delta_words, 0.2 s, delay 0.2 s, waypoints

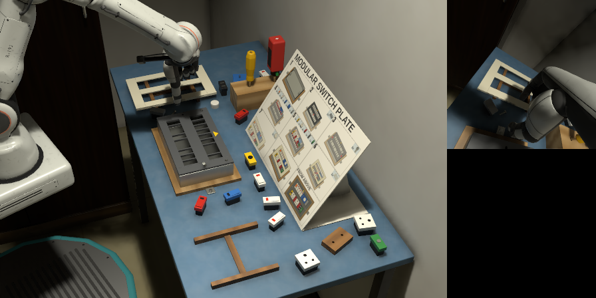R -154 1056 1432, 0 100 2, -15 -2 99, 41, tips 22 22 176, 22 106 178, 9 62 105, -14 57 94, -30 55 85. Base. Camera 1155, 0 67 74, 100 1 0

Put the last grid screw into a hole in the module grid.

R left 4 down 11 away 1 ccw 12 close 10t500507500i500492500m500500499r500500499l500500500
